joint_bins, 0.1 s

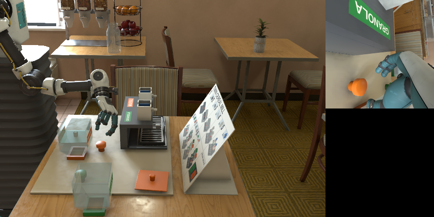R joints 18 -2 76 -47 -81 33, 466 -343 861, -33 -38 -87, 76 -65 0, 54, tips 15 12 124, 24 81 125, 7 81 125, -10 40 66, -21 39 59. Torso joints 421. Base. Camera 658 -1543 1516, 4 91 -42, 100 -3 2

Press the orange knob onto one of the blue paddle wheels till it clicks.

127 129 123 129 133 133 143 128 128 128 128 128 128 128 128 128 128 128 128 128 128 128 128 128 128 128
